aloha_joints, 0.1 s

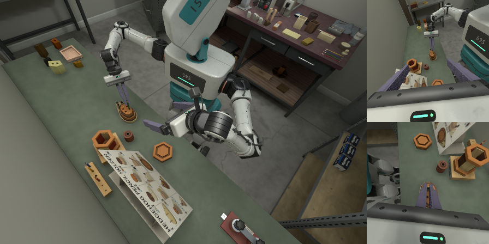R joints 111 97 -103 134 -71 68 -28, 343 -260 988, 23 49 -84, 90 -43 0, 8. L joints 89 33 -36 83 120 -101 143, 435 79 1266, -11 -79 -60, -97 21 -10, 128. Torso joints 352. Base. Camera 717 319 1789, -48 -26 -84, -56 82 7
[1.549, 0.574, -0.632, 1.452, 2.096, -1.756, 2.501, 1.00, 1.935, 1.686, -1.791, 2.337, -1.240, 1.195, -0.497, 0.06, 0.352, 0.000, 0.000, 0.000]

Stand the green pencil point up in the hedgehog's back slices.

[1.549, 0.574, -0.632, 1.452, 2.096, -1.756, 2.501, 1.00, 1.921, 1.690, -1.802, 2.342, -1.257, 1.177, -0.499, 0.00, 0.352, 0.000, 0.000, 0.000]
